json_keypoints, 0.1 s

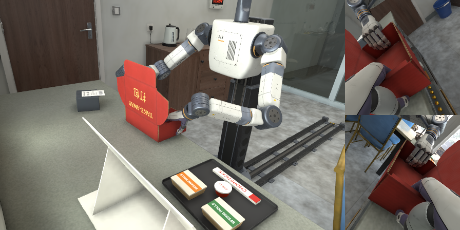R 555 -137 824, 1 21 -98, -3 98 21, 3, tips 16 43 120, 21 60 124, 5 62 123, -12 63 122, -27 67 109. L 531 118 821, 2 -11 -99, -7 99 -11, 3, tips 15 -43 123, 20 -61 124, 4 -62 124, -13 -62 121, -27 -71 109. Base. Camera 1162 823 1366, -58 -69 -44, -78 62 6
{"right": {"points": [553.0, -162.9, 940.8, 555.0, -148.4, 821.1, 554.2, -125.9, 826.1], "thumb": [16.4, 42.9, 119.8], "index": [20.8, 60.2, 123.9], "middle": [4.6, 61.8, 123.4], "ring": [-12.2, 62.6, 121.6], "little": [-27.0, 66.5, 109.0]}, "left": {"points": [529.0, 130.5, 940.2, 530.2, 129.3, 819.7, 531.8, 106.2, 822.1], "thumb": [15.4, -42.8, 122.6], "index": [20.5, -60.6, 124.4], "middle": [3.7, -61.6, 124.0], "ring": [-12.6, -62.1, 121.5], "little": [-27.1, -70.9, 108.9]}, "base": [0.0, 0.0, 0.000]}

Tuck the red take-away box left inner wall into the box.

{"right": {"points": [556.1, -162.3, 924.9, 555.7, -146.9, 805.5, 555.4, -127.3, 809.6], "thumb": [19.9, 68.7, 105.9], "index": [19.7, 42.4, 117.4], "middle": [4.7, 56.0, 121.3], "ring": [-11.9, 58.4, 120.4], "little": [-27.1, 64.7, 109.0]}, "left": {"points": [532.6, 131.7, 927.1, 532.8, 130.4, 806.6, 534.5, 110.2, 808.6], "thumb": [20.9, -75.6, 102.5], "index": [20.1, -42.5, 116.9], "middle": [4.1, -54.3, 120.7], "ring": [-12.2, -56.1, 119.6], "little": [-26.9, -69.6, 108.9]}}
